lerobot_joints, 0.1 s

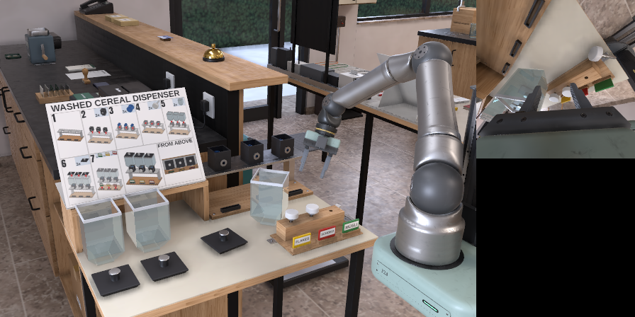R joints 135 49 46 95 -10 59 -140, 8 -506 153, 43 15 -89, -71 66 -23, 58. Torso joints 483. Base. Camera 922 714 809, -43 -82 -38, -88 47 0
{"j1.pos": 134.6, "j2.pos": 49.4, "j3.pos": 45.9, "j4.pos": 95.3, "j5.pos": -10.4, "j6.pos": 59.2, "j7.pos": -140.2, "grip.pos": 53, "t1.pos": 482.6, "forward.pos": 0.0, "left.pos": 0.0, "turn_left.pos": 0.0}

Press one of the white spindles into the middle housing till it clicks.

{"j1.pos": 133.3, "j2.pos": 51.3, "j3.pos": 42.4, "j4.pos": 93.7, "j5.pos": -4.4, "j6.pos": 64.1, "j7.pos": -140.4, "grip.pos": 53, "t1.pos": 481.5, "forward.pos": 0.0, "left.pos": 0.0, "turn_left.pos": 0.0}
